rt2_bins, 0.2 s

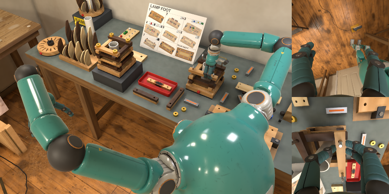R 418 -368 154, -1 0 -100, -40 92 0, 18, tips 0 -17 145, 12 18 146, -12 18 146. L 401 457 358, 0 -1 -100, 0 -100 1, 126, tips 0 75 145, 12 -74 147, -12 -74 147. Base. Camera -316 449 1112, 60 -34 -73, -53 -84 -5

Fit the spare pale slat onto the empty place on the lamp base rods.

0 128 128 118 128 128 128 248 128 128 128 128 128 128 128 128 128 128 128 128 128 128 128 0 128 128 128 128 128 128 128 128 128 128 128 128
